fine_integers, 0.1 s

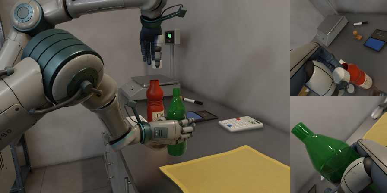R 622 162 103, 71 70 -11, 70 -71 0, 71, tips 15 6 122, 21 91 122, 4 93 123, -12 91 120, -28 91 104. L 576 237 291, 1 0 -100, -29 -96 0, 26, tips 14 -28 122, 21 -69 123, 4 -69 123, -12 -64 119, -27 -66 108. Camera 331 -469 374, 26 93 -26, 96 -28 -5
62159,16182,10296,-18775,-7682,-16777,7057,1518,648,12233,2122,9097,12244,403,9313,12318,-1246,9117,11962,-2792,9090,10359,57563,23744,29138,-31063,4665,-87,2607,1442,-2751,12177,2062,-6859,12313,433,-6856,12260,-1241,-6353,11917,-2718,-6554,10794

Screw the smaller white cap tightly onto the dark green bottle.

62417,16580,10298,-18757,-7719,-16759,6796,1505,616,12229,2123,8992,12283,403,8847,12320,-1247,8828,11959,-2742,9046,10392,57478,23782,29159,-31070,4662,-92,1080,1522,-3557,11975,2078,-6199,12223,394,-6586,12233,-1244,-6392,11923,-2731,-6592,10795
